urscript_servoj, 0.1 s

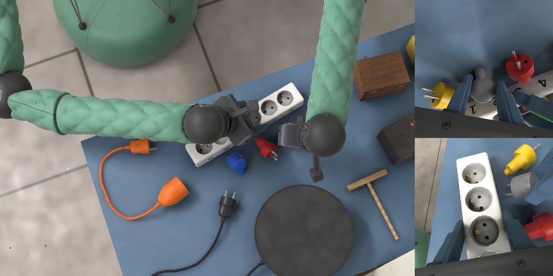R joints 70 19 -64 83 -87 75 -41, 854 130 835, -8 63 -77, 99 14 0, 55. L joints 82 28 -75 64 -84 108 12, 935 185 833, -33 -13 -93, -40 -88 27, 35. Torso joints 497. Camera 1304 -104 2395, -28 7 -96, 39 92 -5
servoj([1.2255, 0.3352, -1.1227, 1.4551, -1.5113, 1.3072, -0.7200]) # right
rq_move(128) # right
servoj([1.4307, 0.4830, -1.3077, 1.1123, -1.4609, 1.8803, 0.2066]) # left
rq_move(174) # left
set_torso([0.497])

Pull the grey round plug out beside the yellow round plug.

servoj([1.2254, 0.3339, -1.1236, 1.4539, -1.5118, 1.3073, -0.7192]) # right
rq_move(93) # right
servoj([1.4297, 0.4836, -1.3070, 1.1135, -1.4601, 1.8806, 0.2074]) # left
rq_move(139) # left
